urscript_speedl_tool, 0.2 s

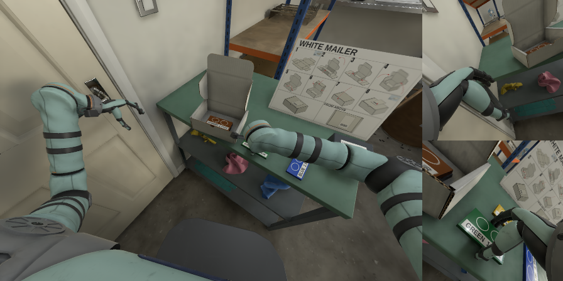R 175 487 320, 0 100 0, 61 0 79, 67, tips 13 -1 105, 18 79 106, 3 78 105. L -302 378 380, 35 94 -5, -33 8 -94, 68, tips 12 1 104, 18 -80 106, 3 -80 105. Base. Camera 500, -2 81 59, 100 3 0

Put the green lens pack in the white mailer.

speedl(in_tool([-0.002, 0.002, 0.003, 0.00, 0.00, 0.00]), a=5) # right
rq_move(134) # right
set_thumb([0.001, 0.028, 0.001]) # right
set_index([0.000, -0.029, 0.000]) # right
set_middle([0.000, -0.030, 0.000]) # right
speedl(in_tool([0.000, 0.000, 0.000, 0.00, 0.00, 0.00]), a=5) # left
rq_move(39) # left
set_thumb([0.000, 0.000, 0.000]) # left
set_index([0.000, 0.000, 0.000]) # left
set_middle([0.000, 0.000, 0.000]) # left
set_base([0.000, 0.000, 0.00])
